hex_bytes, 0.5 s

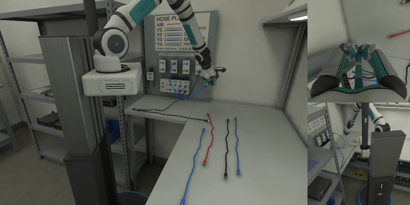R 387 309 1106, 43 81 40, -90 43 10, 11, tips 0 -13 147, 13 -4 147, 9 11 147, -8 11 147, -12 -4 146. Base. Camera 530, -1 37 93, 100 2 0

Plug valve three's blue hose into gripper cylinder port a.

5747F25EE5CC5185F6FFF8008008008008008007F37F37F68117FF7F5800800800800800800
